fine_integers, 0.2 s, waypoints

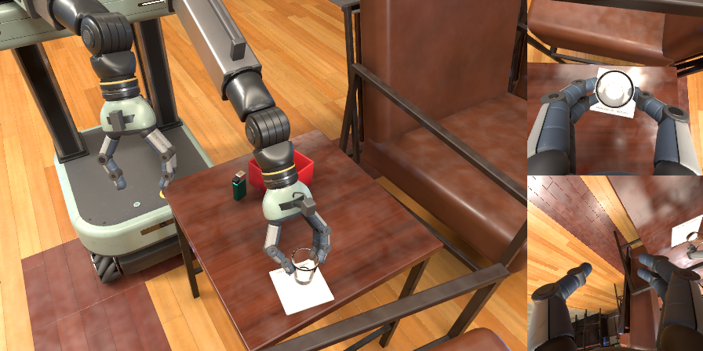R 580 -54 689, 38 -9 -92, 52 84 14, 66, tips 0 -42 145, 12 41 146, -12 41 147. L 798 148 577, 54 -1 -84, -2 -100 0, 39, tips 0 28 145, 12 -29 147, -12 -26 147. Camera 1130 -115 1188, -63 35 -69, 49 87 0
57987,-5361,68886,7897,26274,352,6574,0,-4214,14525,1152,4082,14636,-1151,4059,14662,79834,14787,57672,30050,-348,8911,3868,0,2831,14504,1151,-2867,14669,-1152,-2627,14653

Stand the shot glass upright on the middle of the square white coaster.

57976,-5349,68895,7894,26269,345,6601,0,-4238,14526,1152,4119,14639,-1152,4056,14651,79888,14382,57474,30031,-537,8866,2381,0,1749,14217,1152,-1997,14459,-1152,-1866,14459
